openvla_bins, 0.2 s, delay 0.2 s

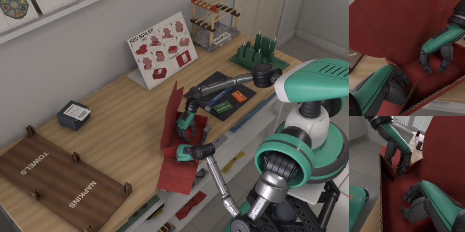R 76 102 1731, 24 74 63, -76 55 -35, 20, tips 15 30 124, 21 64 125, 4 64 125, -13 65 122, -27 67 110. L 65 176 1648, 18 36 92, 95 19 -26, 14, tips 14 -33 124, 21 -62 125, 4 -61 125, -13 -62 122, -28 -64 109. Base. Camera 1330, 0 -70 -71

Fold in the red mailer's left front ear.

128 128 128 128 128 128 61 128 128 128 128 128 128 128 128 128 128 128 128 128 128 128 130 128 128 128 129 129 38 129 128 128 128 128 128 128 128 128 128 128 128 128 128 128 128 128 128
